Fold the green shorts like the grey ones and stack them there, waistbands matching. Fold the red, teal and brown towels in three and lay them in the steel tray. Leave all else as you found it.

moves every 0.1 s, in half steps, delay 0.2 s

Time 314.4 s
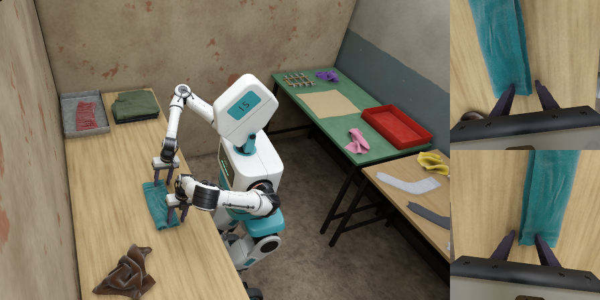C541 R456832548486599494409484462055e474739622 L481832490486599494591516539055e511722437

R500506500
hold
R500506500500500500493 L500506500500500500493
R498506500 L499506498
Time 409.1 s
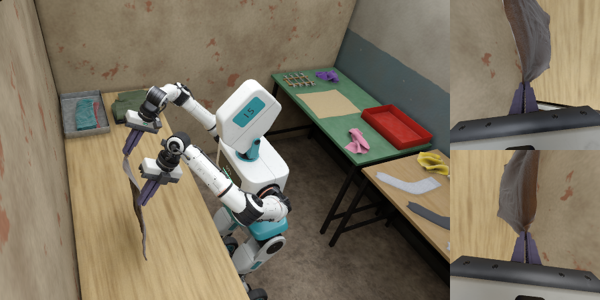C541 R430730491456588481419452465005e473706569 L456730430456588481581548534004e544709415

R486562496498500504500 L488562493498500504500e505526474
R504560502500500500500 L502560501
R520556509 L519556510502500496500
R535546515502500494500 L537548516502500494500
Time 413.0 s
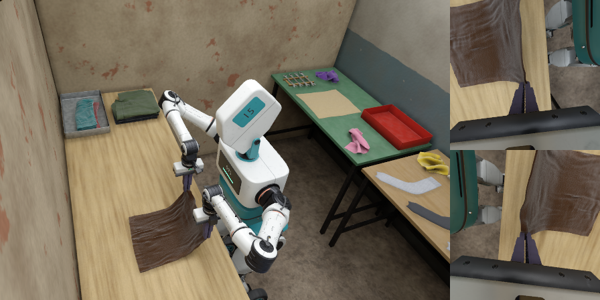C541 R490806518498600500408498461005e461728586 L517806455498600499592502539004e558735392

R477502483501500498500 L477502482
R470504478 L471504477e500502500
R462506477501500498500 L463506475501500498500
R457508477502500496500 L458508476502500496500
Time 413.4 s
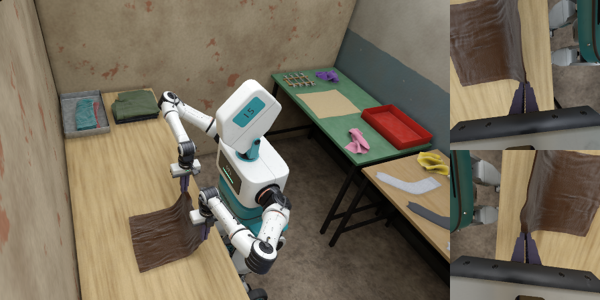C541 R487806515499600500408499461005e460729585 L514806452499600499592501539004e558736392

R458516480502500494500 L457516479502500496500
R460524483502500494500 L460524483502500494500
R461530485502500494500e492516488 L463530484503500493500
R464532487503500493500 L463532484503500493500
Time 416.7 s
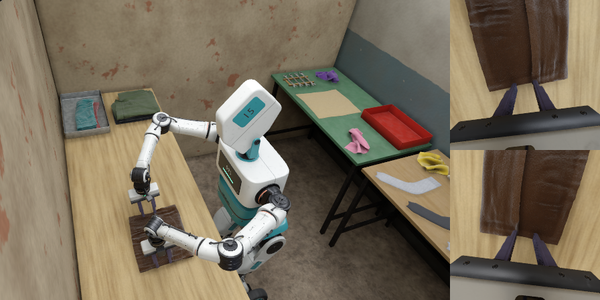C541 R448829497510599505409511461044e454747567 L474829434511599504591489539044e535751401

R452484480 L451484483
R450488479500500500503 L449490482500500500503
R453496478 L450496485
R458502480 L455502487
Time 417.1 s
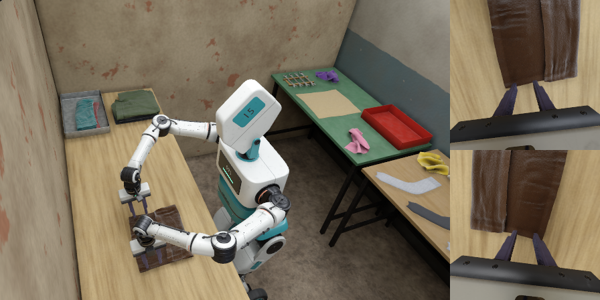C541 R438826493510599504409511461044e454746562 L463826431510599504591489539044e529750407

R466508483 L463508491
R474510489 L473510493
R487508494 L486506496
L496502500
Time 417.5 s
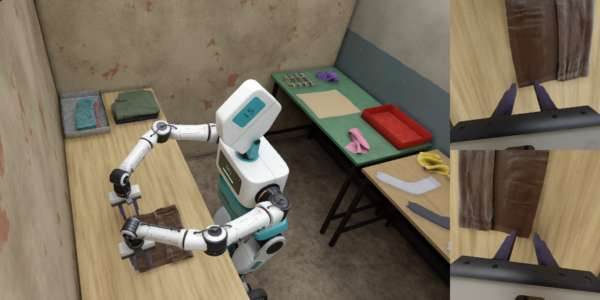C541 R430827489510599504409511461047e455749554 L454827429511599504591489539047e522752415

hold
L500500500
hold
hold
hold
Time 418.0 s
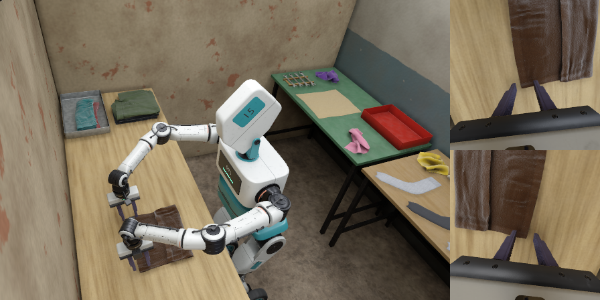C541 R429827489510599504409511461047e456750552 L453827429510599504592489539047e521753417

R500506500 L500506500
R502512501 L500514500
R503522503 L500522500
R503526503 L500526500
R501524503 L500524500
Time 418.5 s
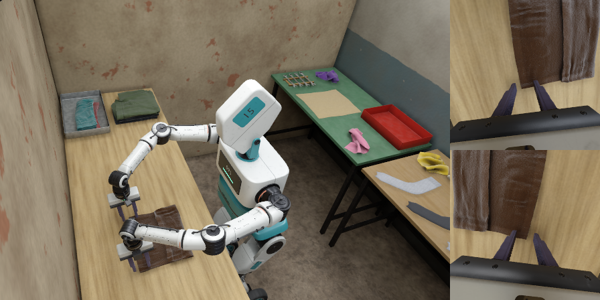C541 R429829489510599504409511461047e456751552 L453829429510599504591489539047e521754416

R501518503 L500518500
hold
hold
L500506500
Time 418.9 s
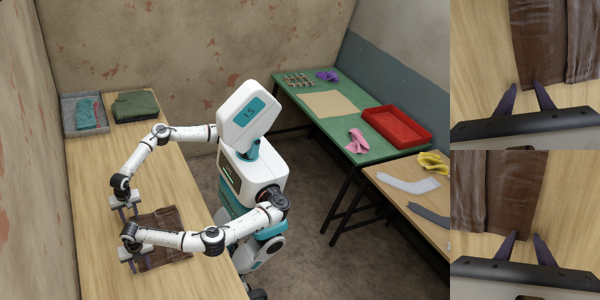C541 R429833489509599504409510461047e455753553 L453833429510599504592490539047e521756417

hold
R502506501500500500493 L500506500500500500493
hold
hold
hold
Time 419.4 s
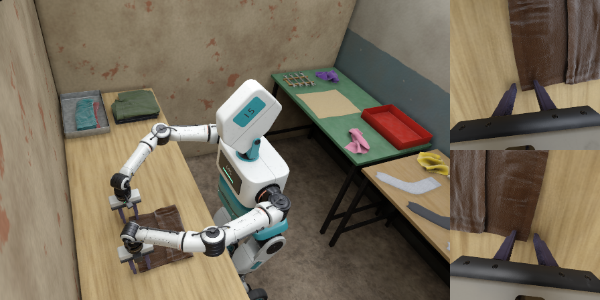C541 R429833489509600504409509461047e455752553 L453833428509600504592490539046e521756416

L500506500501500498500
hold
R502504501501500498493 L502506501501500498493
R504504502 L504506502
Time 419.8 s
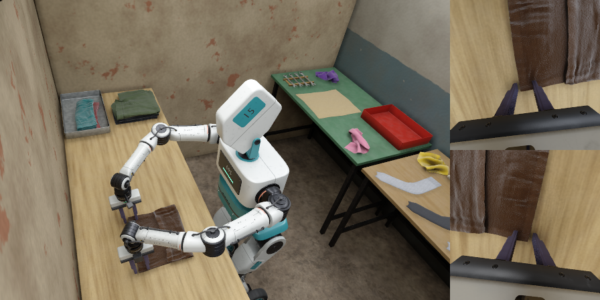C541 R429833489508600504409509461040e455752554 L453833428509600504592490539039e521756416

R507504503501500498492 L507504503501500498493
R511504505 L511504505
R509504504501500498493 L509504504500500500493
R509504504 L509504504
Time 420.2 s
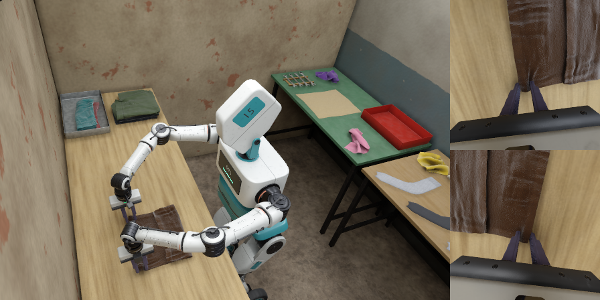C541 R430833490509600504409510461025e455752554 L453833429509599504592490539026e521756416

R507504503501500498494 L507504503501500498493e503494497
R507504503 L507504503
R507504503500500500493 L506504502500500500494
R509504504500500500493 L508504501500500500494
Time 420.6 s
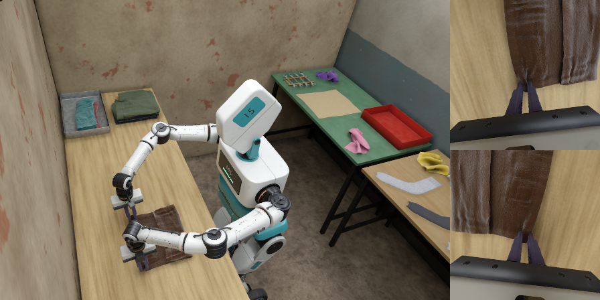C541 R431833490509599504409510461014e455752555 L455833430510599504592490539012e522756414

R509504504500500500495 L508504501
R507504503500500500495 L510504502
R507504503500500500495 L509504504
R506504502 L506504502500500500490
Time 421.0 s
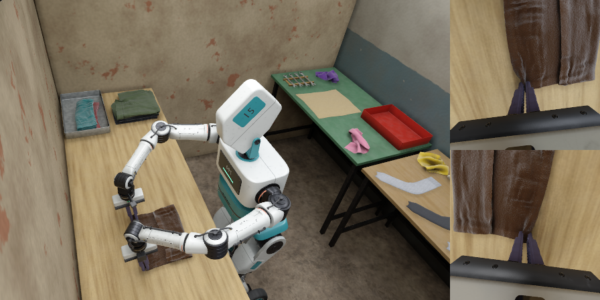C541 R433833491509599504409510461010e455752557 L457833430510599504592490539006e523755413

hold
hold
R502496501 L502496501
R504486502 L504486502
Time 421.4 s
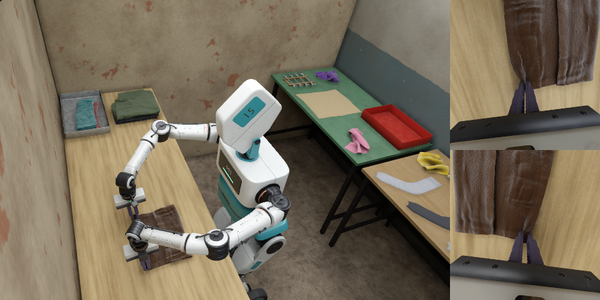C541 R434833491509600504409510461010e454751558 L458833431509599504592490539004e524755412

R507472503499500502500 L506472502498500504500
R511460505498500506500 L511462505498500506500
R520456509497500507500 L520456509498500506500
R528458512499500508500 L528456510497500507500e534466471
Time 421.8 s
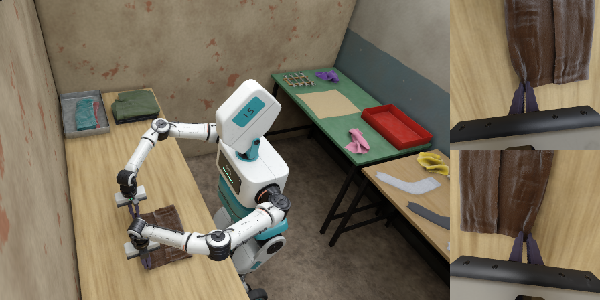C541 R435829492508600503409509461010e454750559 L459829431508600503592491539004e525753411

R535464515496500509500e505464535 L535464515496500509500e540466467
R540470517496500509500 L540472517495500511500e542474468
R544478519496500509500 L542478518495500511500e540476472
R546484520495500511500 L546482520495500511500
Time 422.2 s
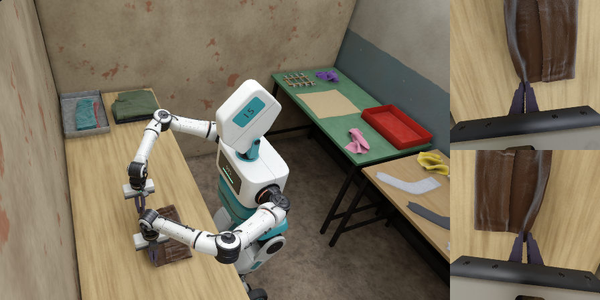C541 R441821494502600501408502460010e455742566 L465821433502600501592498539004e532746405

R548490520494500513500 L548490520495500511500
R548496520494500513500 L548496520494500513500
R546506520494500513500 L546504520494500513500
R546512520494500513500 L546512520494500513500
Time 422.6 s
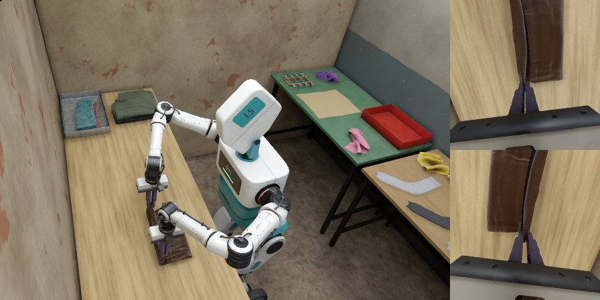C541 R452817499491600496409490461010e456737575 L476817438492600496592509539004e542742398

R546516520494500513500 L544516519494500513500
R544520519494500513500 L544520519494500513500
R542524518495500511500 L542524518494500513500
R539526517495500511500e499498493 L539526517494500513500e514504493
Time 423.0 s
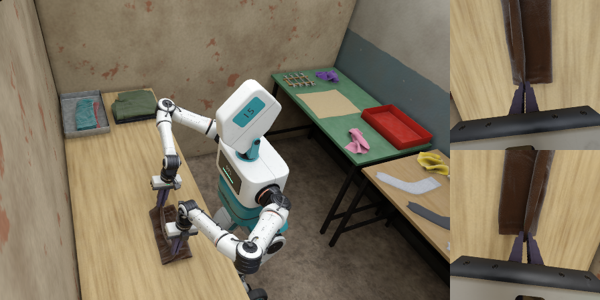C541 R462820504480598492410479461010e457735579 L486820443481598491590521539004e549741394

R533526514496500509500 L533526514495500511500e509502493
R528522512497500507500 L528524512497500507500
R518520508498500506500 L518520508498500506500
R511514505 L511514505
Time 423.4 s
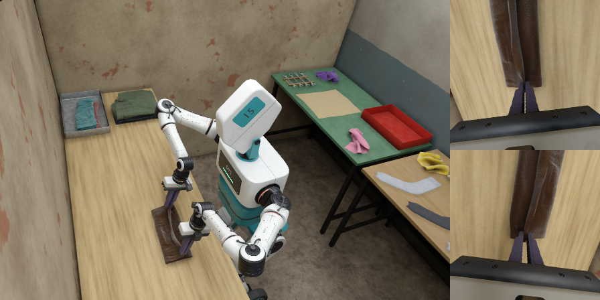C541 R470825507472595488412470462010e457736578 L494825446472595488588530538004e552743392

R506508502
hold
L500500500
R500500500499500502500 L500500500499500502500
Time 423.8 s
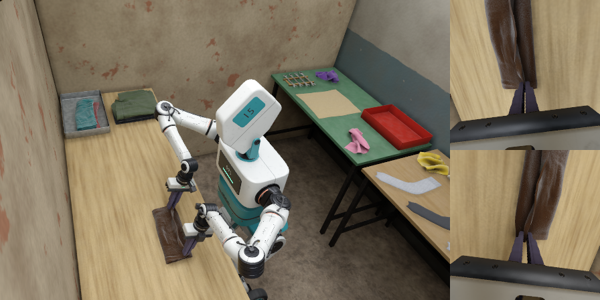C541 R473828508471595487413468462010e456737577 L496828447471595487587532537004e552744392

hold
hold
R504502502501500498500 L504502502501500498500
R507504503502500494510 L509504504502500496513
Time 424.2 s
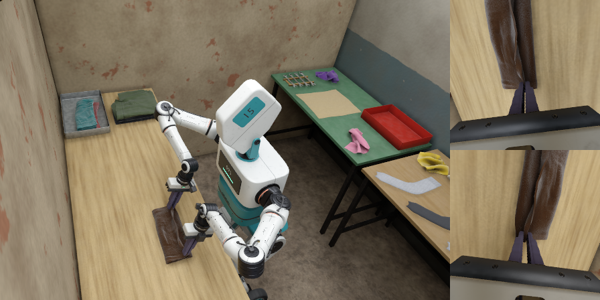C541 R473828508470594487413467463010e456737576 L496828447470595487587532537004e552744392

R507502505503500493507 L509502504503500493500
R507500505505500489518 L509500504505500489524
R509500504506500487500 L509500504505500489500
R514500504506500487514 L511500505505500489507
